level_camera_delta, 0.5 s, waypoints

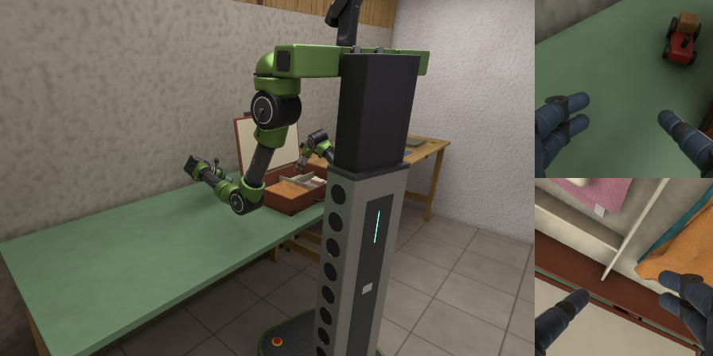R 171 517 1584, -37 87 34, -19 28 -94, 65, tips 0 -41 145, 12 40 146, -12 41 146. L -221 589 1495, 9 64 76, 99 0 -12, 64, tips 0 41 146, 12 -40 147, -12 -40 147. Base. Camera 665, 1 35 94, 100 -2 0

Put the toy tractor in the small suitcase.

R500500500500500500501t500500500i500501500m500500500 L578517626502534500501t500500500i500500500m500500500 B500500500
